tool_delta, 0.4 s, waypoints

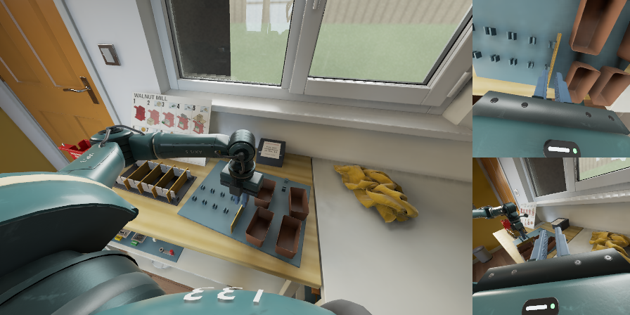R 410 262 133, -49 0 87, 87 0 49, 16. L 15 440 329, 1 100 0, 90 -1 -43, 14. Base. Head 31 39. Camera 1324, 0 63 78, 100 0 0

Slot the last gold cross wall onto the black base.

R500500500 L499500539500500500500 E499500
